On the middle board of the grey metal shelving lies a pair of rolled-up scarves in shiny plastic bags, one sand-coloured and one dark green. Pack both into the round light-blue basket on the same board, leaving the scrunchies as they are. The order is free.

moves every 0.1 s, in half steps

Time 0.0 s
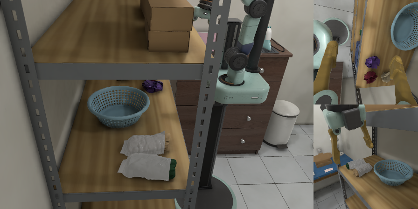C533 R548592512480596480402480503100e604559527

hold
R499512483497496500500
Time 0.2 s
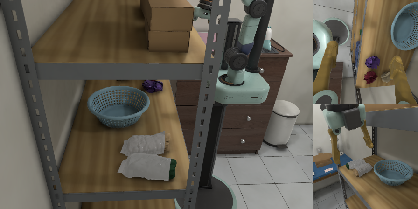C533 R548592512480596480402480503100e604559527

R495530455494492499500
R491546432490490500500
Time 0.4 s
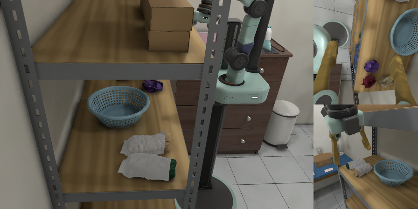C533 R547595507481596478402481501100e604559527

R491556419486490499500
R491560412483492498500
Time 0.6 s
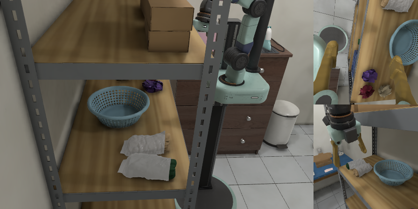C533 R546603497483594472402481498100e604559528

R491560409480496498500
R490556408479500496500
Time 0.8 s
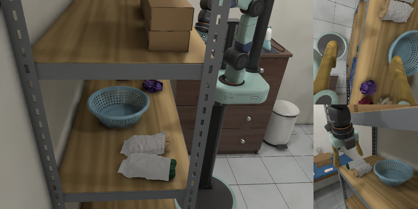C533 R545608489484593467402482497100e601559528

R487554408478506495500
R485552409475512492500
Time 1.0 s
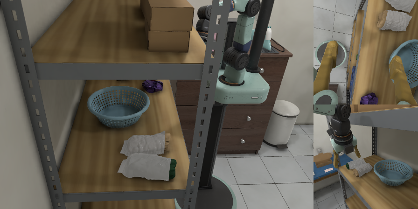C533 R544614480485591461401484500100e597558527

R484548410472518491500
R483540419471522490500
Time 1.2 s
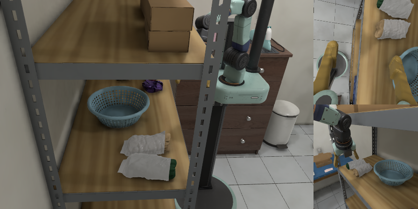C533 R542620468486586452401489510100e593558524

R480530428471524490500
R479520440472526491500
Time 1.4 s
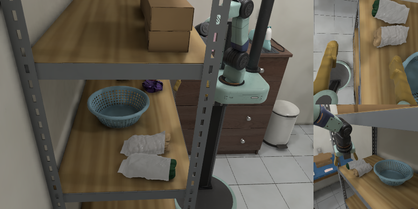C533 R540623460484582445402494520100e589559521

R480512447474528493500
R478506451475528492500
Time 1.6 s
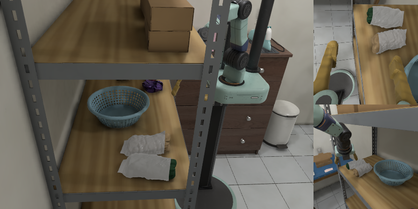C533 R538625455481577440405500530100e587559520

R475502453475528492500
R472500456475530492500
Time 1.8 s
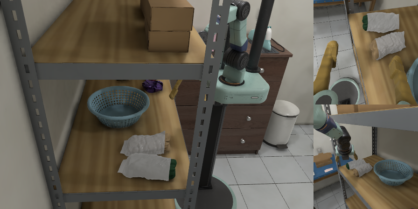C533 R535625450477573435408506539100e585560517

R471500454477530493500
R466502448479530494500
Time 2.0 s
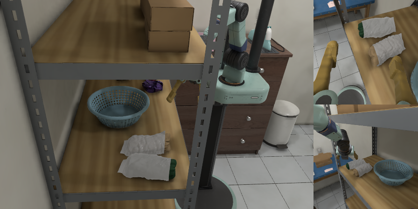C533 R532625445472568433413512548100e583561515

R462504441481532495500
R457512432483534498500
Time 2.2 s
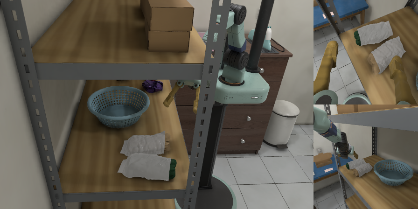C533 R528626439465565432420517557100e580562511

R455518423486536499500
R455526416490536500500
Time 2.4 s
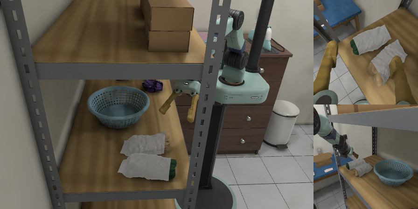C533 R523629430457562435428520567100e577566505

R455530410491536502500
R461532413493534503500
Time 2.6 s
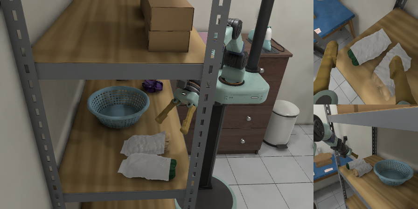C533 R519633421448560440437521575100e575572496

R464530421491530505500
R473524435491524505500
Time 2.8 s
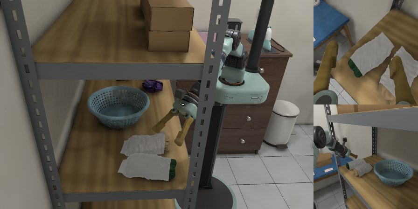C533 R515637413441558444445522581100e573580488

R478518451493518503500
R486510470494512502500
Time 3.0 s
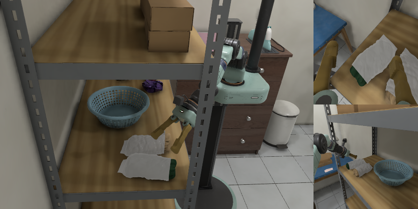C533 R514639409438557446450523583100e573586484

R493504485
hold
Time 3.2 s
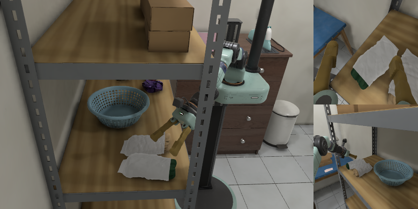C533 R513639408437556447451524584100e573589482

hold
R497504500
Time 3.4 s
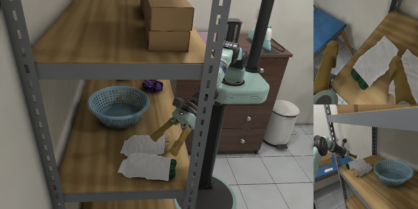C533 R513639408437556447450524584100e573589482

R487528503502504499500
R474552506503508497500
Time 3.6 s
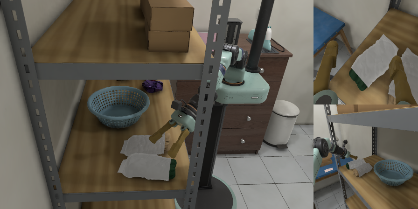C533 R512642408436556448451524584100e572591481

R467566504506508498500
R468568502504508499500
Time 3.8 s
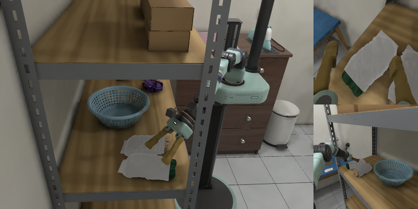C533 R508651409435558451455522587100e570597480

R476560502502508499500
R481548502500506500460
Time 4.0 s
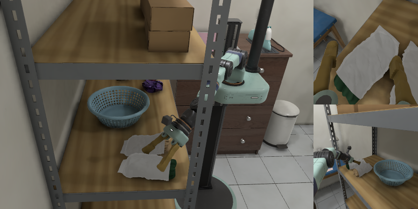C533 R505657409434559453458522588100e569605479

R487536500498504501460
R492526499498502501460
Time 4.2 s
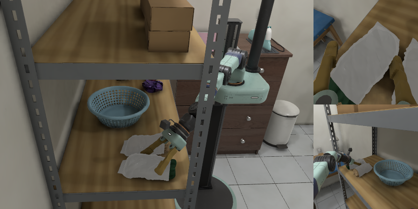C533 R504660409433558454459522588100e568610478

R496514501
R498506501499500498460
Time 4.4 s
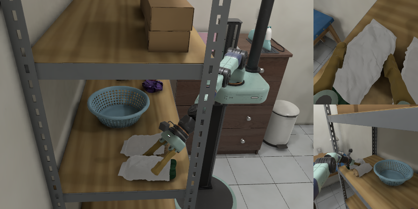C533 R504661409433558454459522588063e568612478

R500500500499500498490
R502500499500500500490
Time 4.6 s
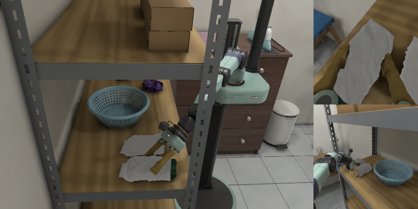C533 R504661409433558454459523588061e568612478

R502500499501500502490
R500500500501500502490
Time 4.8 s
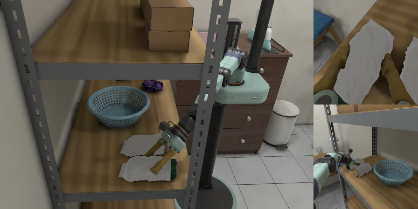C533 R504661409433558454459522588063e568612478

R500490500501500502500
R500478500503500503490
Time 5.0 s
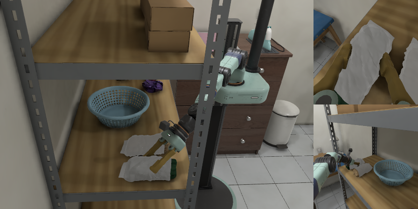C533 R504661409432558454459522588054e568612478

R498458501508500507490
R498440504510502510490
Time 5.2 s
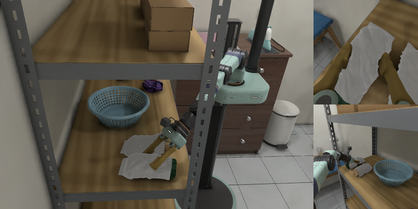C533 R503655409431557456458517589052e568609478

R499420508512502511490
R499408511514502511483
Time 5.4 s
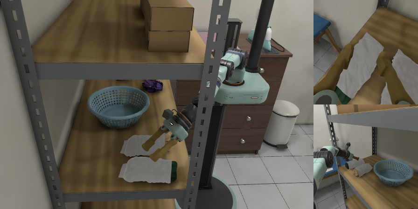C533 R503646410428556459458512590038e569605478

R500430510509502508500
R499470506
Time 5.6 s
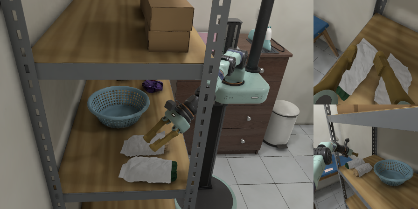C533 R504639411426556461458508591034e570601478

R498496501501502502500
hold
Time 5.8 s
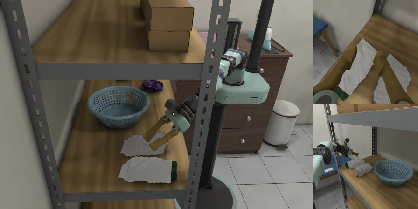C533 R503639411426556462459508591034e570601478

hold
R500500500
hold
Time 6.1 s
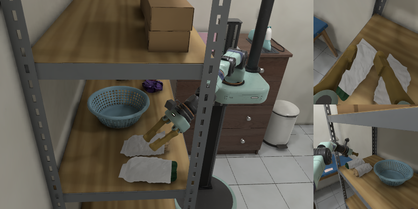C533 R503639411426555462459508591034e571601478

hold
R507504492501498504540
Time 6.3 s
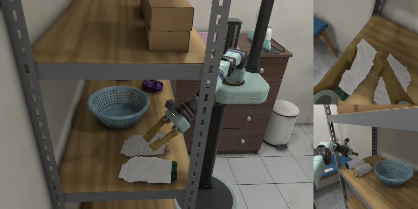C533 R503639411426555462459508591034e571601478

R514512486502494506540
R522524480502490509540
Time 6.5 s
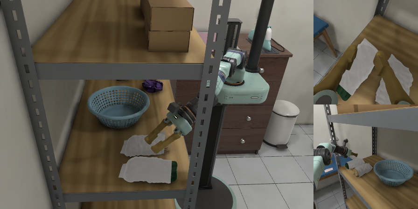C533 R505641409425554461456505590034e571602478

R524536475503488510540
R521548478503488510540
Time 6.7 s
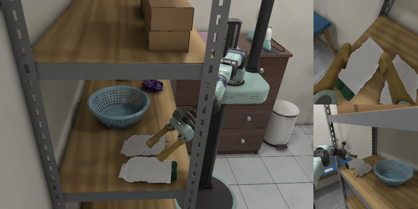C533 R508645407425551458452502588069e573603477

R515558483502488509540
R507562489502492506524
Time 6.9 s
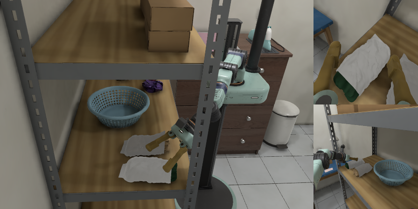C533 R509650405425549456449501586091e573607476

R501558494501494504500
R496550498498496504500
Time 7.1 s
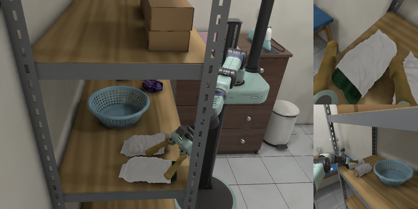C533 R509657404425548455448499585100e573612476

R494540499
R494530499497500503500
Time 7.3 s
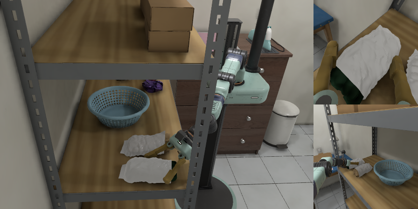C533 R509662404425547453447500585100e573617476

R496522501
hold
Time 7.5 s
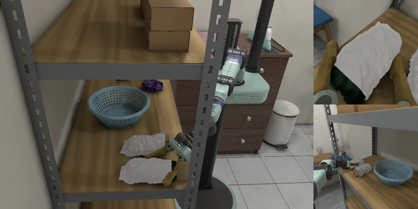C533 R508664405424546453447500585100e573621476

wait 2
R500502500500500500490
R500502500500500500490
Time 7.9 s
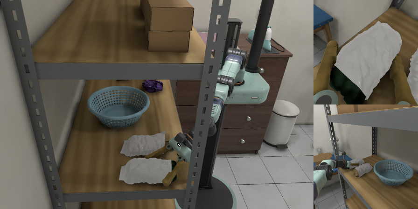C533 R508664405424546453447500585100e573621476

R499500498500500500490
hold
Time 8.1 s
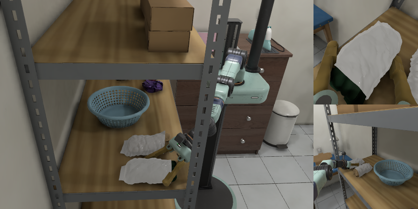C533 R508664404424546453447500585094e573622476

R498502501500500500490
R500500500500500500460
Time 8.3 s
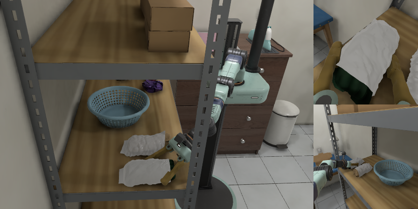C533 R508664404424546453447500585086e573622476

R500500500500500500490
R500500500500500500490
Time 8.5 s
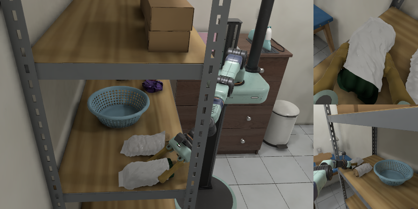C533 R508664404424546453447500585054e573622476

R500500500500500500490
R500500500500498500490
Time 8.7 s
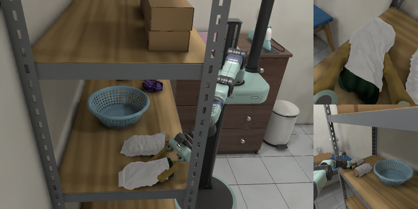C533 R508664405424546453447500585053e573621476

R500500500500498500490
R500500500500500500490
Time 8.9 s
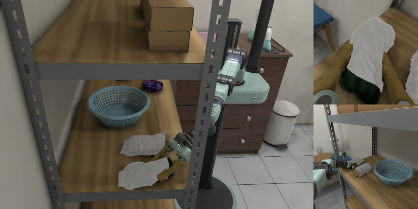C533 R508664405425546453447500585045e573620476

R500500500500500500490
R500500500500500500490
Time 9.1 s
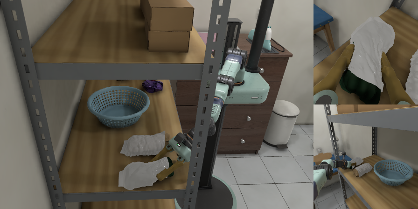C533 R508664405425546453447500585040e573620476

hold
hold
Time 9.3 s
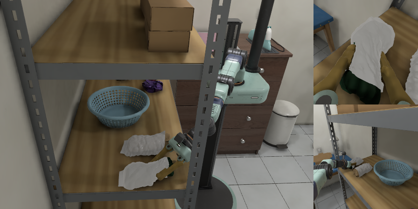C533 R508664405425546453447500585036e573620476

R500494500
R500484500501502502493
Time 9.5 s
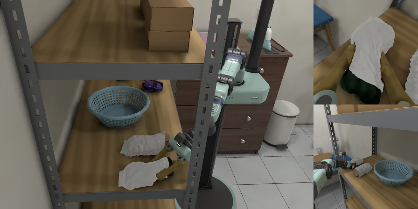C533 R508663405425546453447500585036e573620476

R498468501503504500504
R497448503503508497500
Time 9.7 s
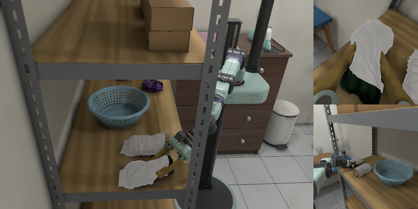C533 R508660405424546454448499585035e573617476

R496426508505510496500
R491410515505510493500
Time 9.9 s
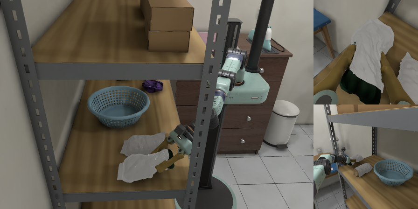C533 R508655405423548457450499587035e573613476

R490408519504510492500
R488418520501508492500
